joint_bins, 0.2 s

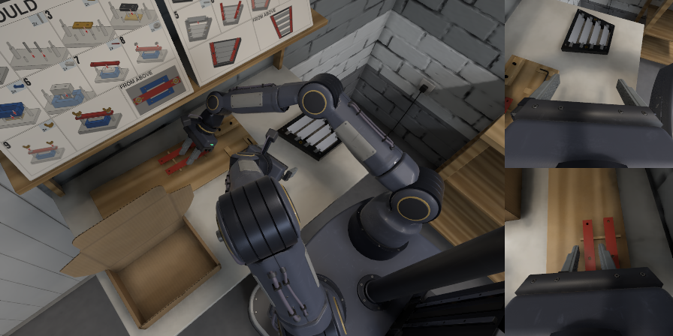R joints -11 74 2 52 23 47 -87, 650 83 868, 9 65 -76, 99 -14 0, 36. L joints -30 33 -9 116 61 29 65, 399 -73 978, 9 -70 -71, -99 -12 0, 110. Torso joints 527. Base. Camera 146 322 1755, 32 -36 -88, -70 -71 4

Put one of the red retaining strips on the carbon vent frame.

129 128 128 128 128 128 128 83 128 128 128 128 128 128 128 255 128 128 128 128
